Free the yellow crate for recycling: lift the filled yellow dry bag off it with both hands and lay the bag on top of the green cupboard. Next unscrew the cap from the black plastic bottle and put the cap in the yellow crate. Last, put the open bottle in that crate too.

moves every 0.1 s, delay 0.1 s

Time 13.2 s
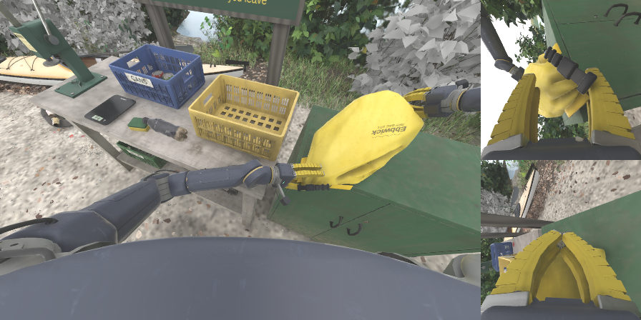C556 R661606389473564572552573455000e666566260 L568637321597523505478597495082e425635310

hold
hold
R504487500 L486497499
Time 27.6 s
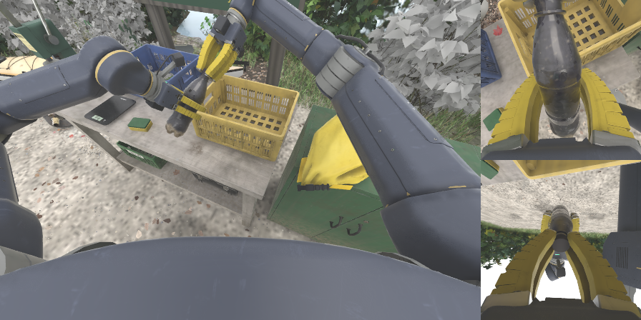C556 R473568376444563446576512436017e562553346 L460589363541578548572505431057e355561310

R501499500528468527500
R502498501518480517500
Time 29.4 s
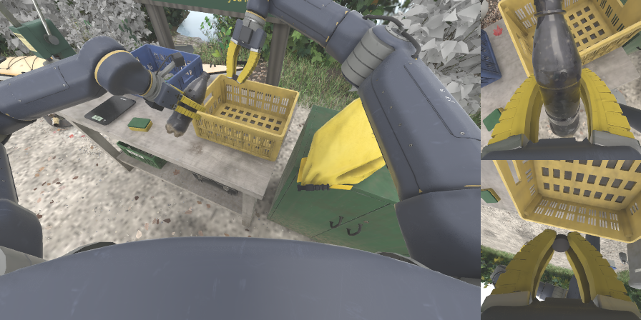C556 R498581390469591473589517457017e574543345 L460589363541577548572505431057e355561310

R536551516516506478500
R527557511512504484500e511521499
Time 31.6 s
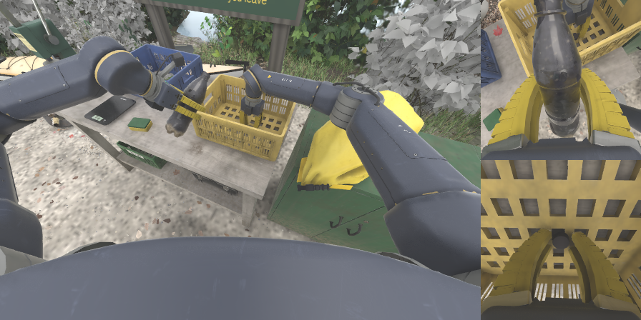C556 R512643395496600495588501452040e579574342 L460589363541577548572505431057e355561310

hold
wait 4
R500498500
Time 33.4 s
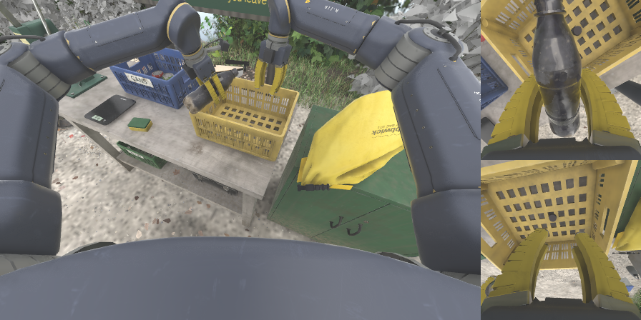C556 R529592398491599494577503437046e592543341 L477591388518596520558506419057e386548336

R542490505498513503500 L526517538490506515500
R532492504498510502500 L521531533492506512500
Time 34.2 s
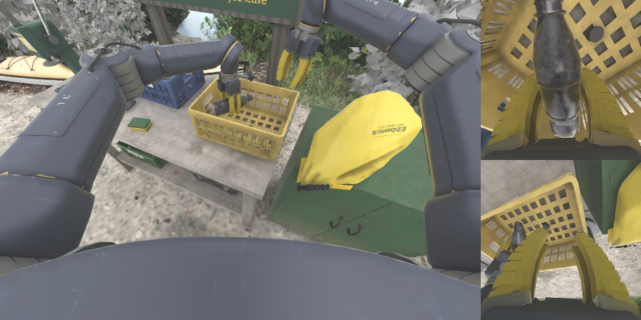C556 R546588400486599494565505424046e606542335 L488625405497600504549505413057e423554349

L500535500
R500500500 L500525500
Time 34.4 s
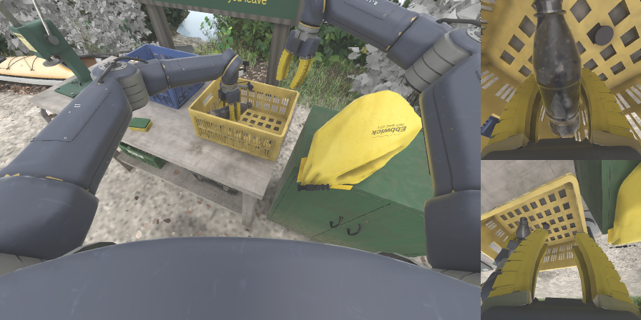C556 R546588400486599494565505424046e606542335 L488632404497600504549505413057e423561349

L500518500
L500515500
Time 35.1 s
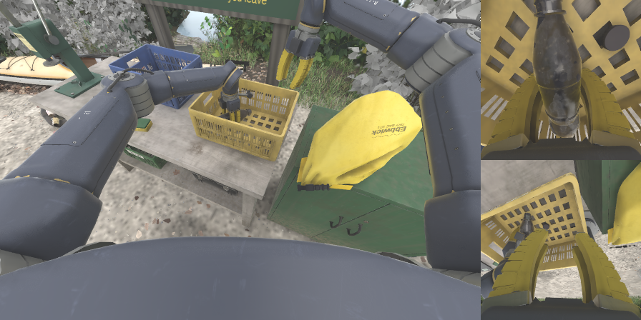C556 R546588400486599494565505424046e606542335 L488643405497600504549505413057e424568348

hold
hold
hold
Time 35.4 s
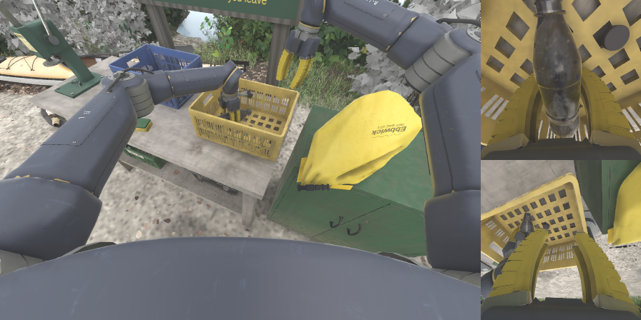C556 R546588400486599494565505424046e606542335 L488642405497600504549505413057e424568348

hold
hold
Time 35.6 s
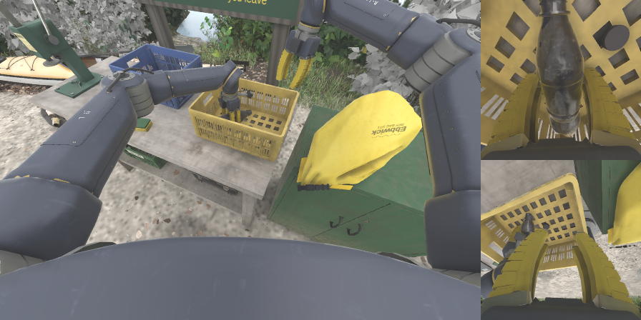C556 R546588400486599494565505424046e606542335 L488642405497600504549505413081e424567348

hold
hold
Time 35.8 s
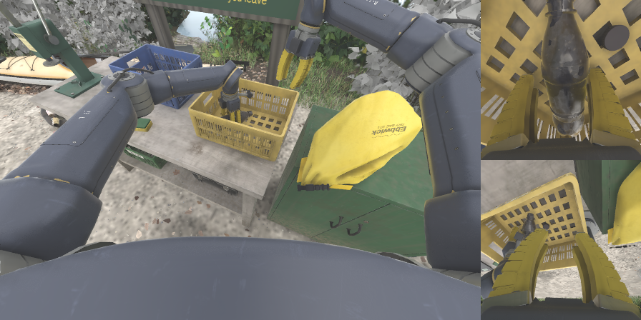C556 R546588400486599494565505424046e606542335 L488642405497600504549505413088e424567348

hold
hold
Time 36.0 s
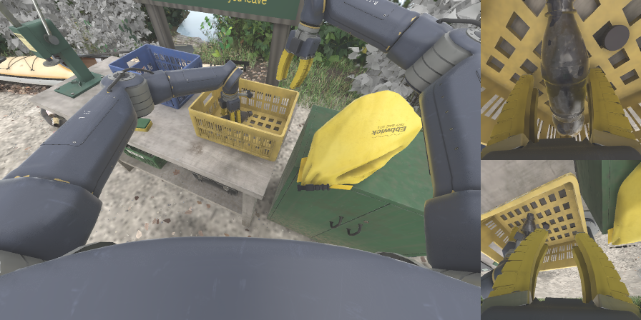C556 R546588400486599494565505424046e606542335 L488642405497600504549505413088e424567348

hold
hold
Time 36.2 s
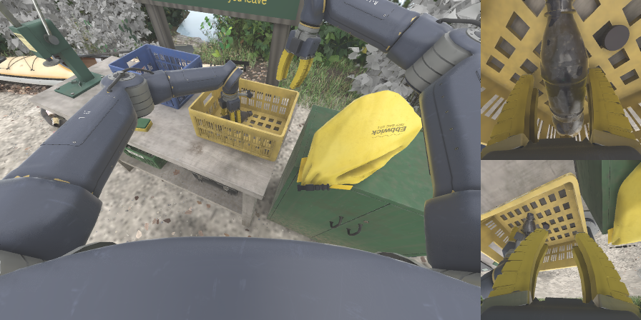C556 R546588400486599494565505424046e606542335 L488642405497600504549505413088e424567348

L500491500
L500479500
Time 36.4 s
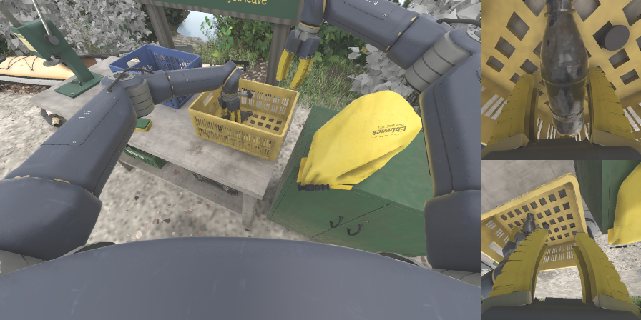C556 R546588400486599494565505424046e606542335 L488642405497600504549505413088e424567348

L500463500
L500452499
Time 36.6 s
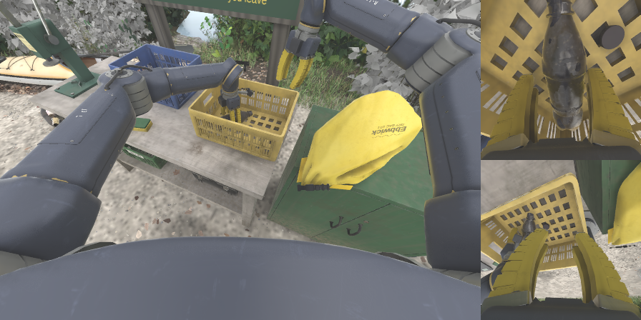C556 R546588400486599494565505424046e606542335 L488638405497600505549505413088e424565348

L500443500
L500440500499501500500
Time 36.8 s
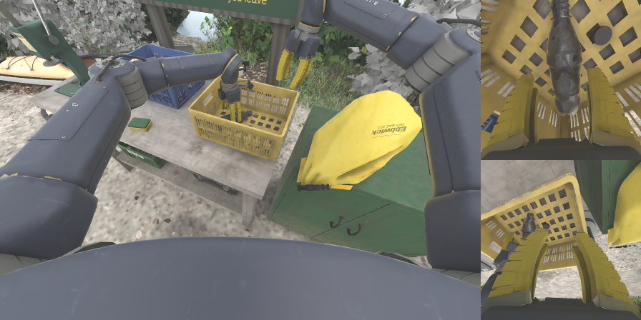C556 R546588400486599494565505424046e606542335 L488631404497600505549505413088e422558349

L500439500e499464499
L500440500
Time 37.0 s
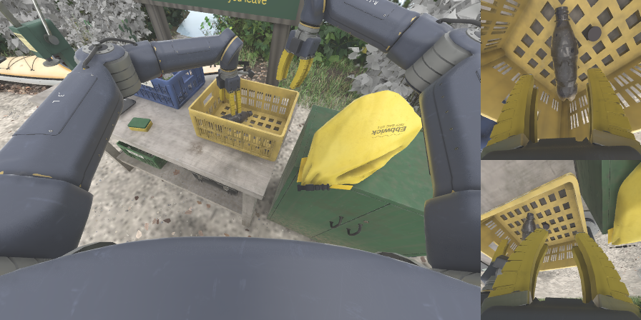C556 R546588400486599494565505424046e606542335 L488615404498600505548505413088e422550349

L500443500
L501446500
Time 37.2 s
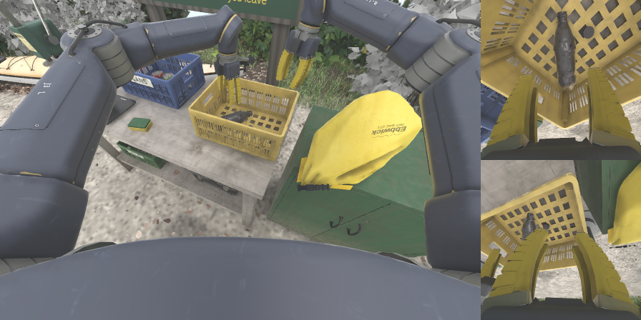C556 R546588400486599494565504424046e606542335 L488603404498600504548505412088e422542348

L500458500
L500470500
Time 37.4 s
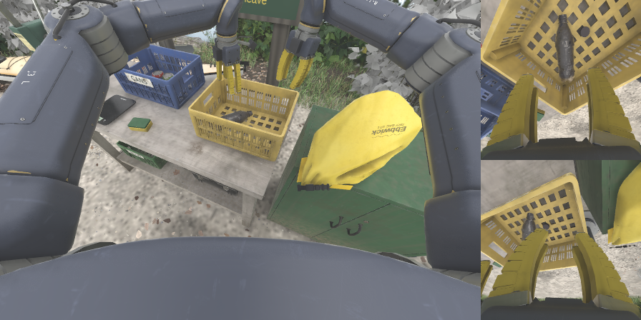C556 R546588400486599494565504424046e606542335 L488591404498600504548505412088e422534348

L500484500
L500494500
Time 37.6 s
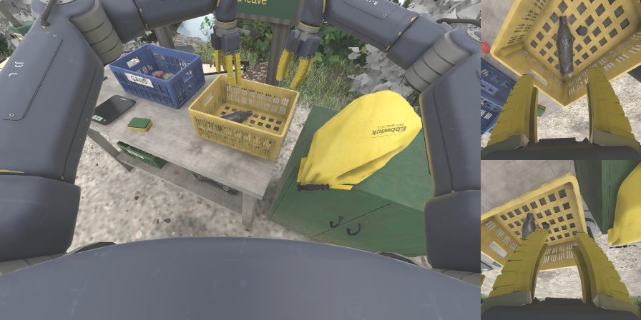C556 R546588400486599494565504424046e606542335 L488584404498600504548505412088e423530347

hold
hold
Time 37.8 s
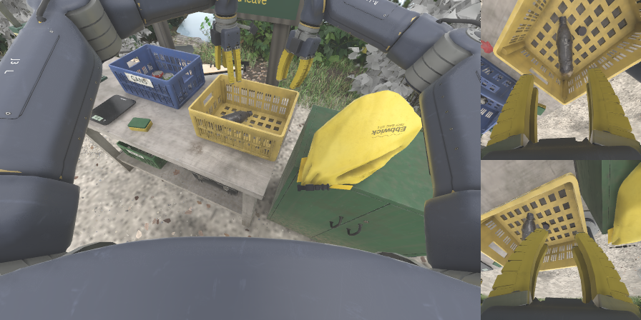C556 R546588400486599494565505424046e606542335 L488582404498600504548505412088e423529347

hold
hold
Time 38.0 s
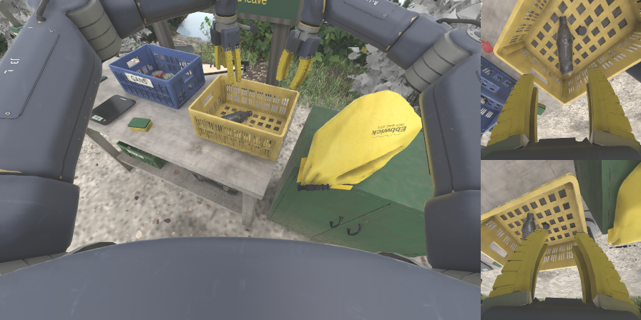C556 R546588400486599494565505424046e606542335 L488582404498600504548505412088e423529347

hold
hold
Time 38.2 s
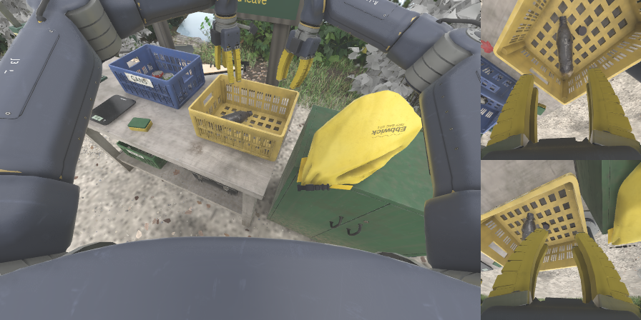C556 R546588400486599494565505424046e606542335 L488582404498600504548505412088e423529347

hold
hold
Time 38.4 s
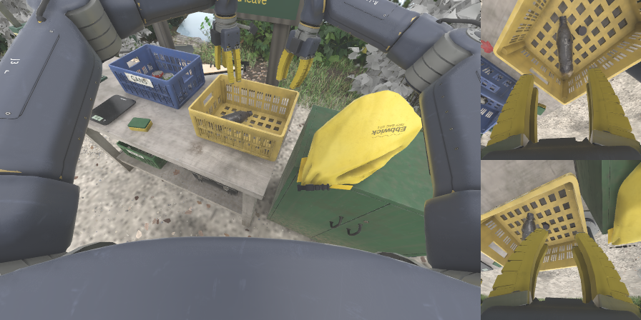C556 R546588400486599494565505424046e606542335 L488582404498600504548505412088e423529347

hold
hold
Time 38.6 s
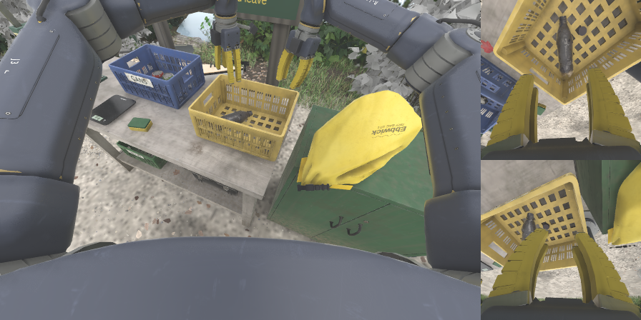C556 R546588400486599494565505424046e606542335 L488582404498600504548505412088e424529347

done
